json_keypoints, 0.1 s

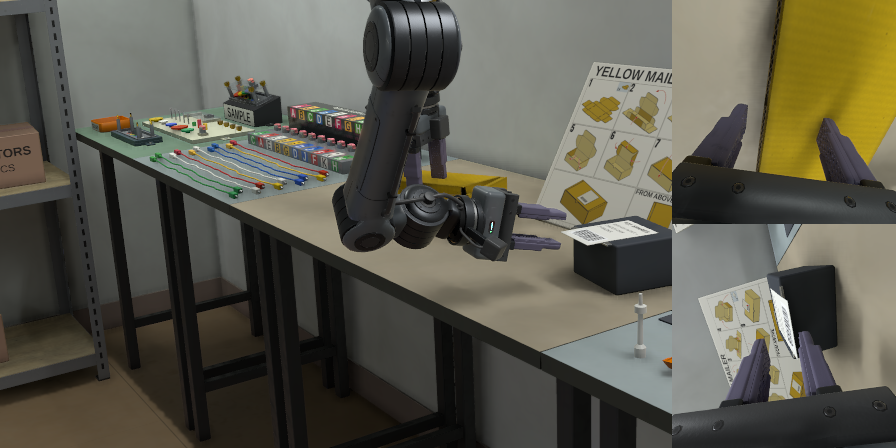R 220 -399 914, 85 -48 -23, -20 11 -97, 32. L 389 -42 912, 8 1 -100, 99 13 8, 73. Base. Camera -969 -1136 1327, 69 67 -27, 68 -73 -7
{"right": {"points": [118.7, -341.3, 941.8, 225.4, -401.9, 939.5, 215.1, -395.9, 888.9]}, "left": {"points": [379.3, -43.1, 1031.8, 434.6, -35.9, 915.9, 343.1, -47.7, 908.5]}, "base": [0.0, 0.0, 0.000]}

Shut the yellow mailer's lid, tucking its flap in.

{"right": {"points": [118.3, -341.2, 941.9, 225.0, -401.9, 939.5, 214.7, -395.8, 889.0]}, "left": {"points": [377.4, -42.3, 1023.9, 431.5, -35.5, 907.5, 340.1, -47.4, 901.0]}}
